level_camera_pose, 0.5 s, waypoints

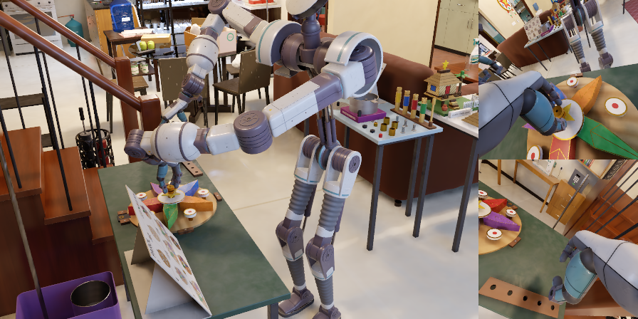R -334 854 2062, 0 100 -1, -93 0 -36, 23, tips 24 28 133, 25 89 135, 8 55 93. L -308 914 1671, 1 100 -2, -59 -1 -80, 34, tips 22 -31 154, 30 -85 155, 5 -85 155. Camera 1819, -1 43 90, 100 3 0
R417713766500600499407500464023t500500500i500500500m500500500 L423729668501600498441499420034t500500500i500500500m500500500

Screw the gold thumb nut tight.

R417714766501600500407500464023m500500499 L424729669501600500533500406034t500501500i501500500m500499500
